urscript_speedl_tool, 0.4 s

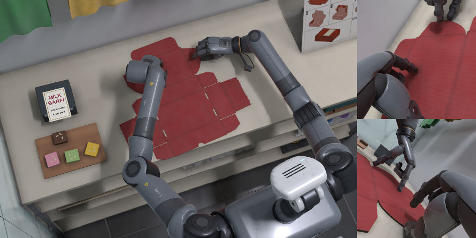R 193 1752 897, -60 80 1, -80 -60 0, 12, tips 18 27 123, 25 68 125, 6 44 75, -13 40 67. L 21 1761 813, 4 99 -9, -29 -8 -95, 72, tips 17 13 122, 29 -107 123, 6 -44 75, -13 -40 67. Base. Camera 1779, 6 94 34, 100 -6 0

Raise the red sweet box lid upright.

speedl(in_tool([-0.001, 0.005, 0.015, 0.02, 0.01, 0.01]), a=5) # right
rq_move(204) # right
set_thumb([-0.003, -0.004, 0.000]) # right
set_index([0.000, 0.000, 0.000]) # right
set_middle([0.000, 0.000, 0.000]) # right
set_ring([0.000, 0.000, 0.000]) # right
speedl(in_tool([0.009, -0.002, 0.004, 0.00, -0.01, 0.03]), a=5) # left
rq_move(104) # left
set_thumb([0.000, 0.000, 0.000]) # left
set_index([0.000, 0.000, 0.000]) # left
set_middle([0.000, 0.000, 0.000]) # left
set_ring([0.000, 0.000, 0.000]) # left
set_base([0.000, 0.000, 0.000])
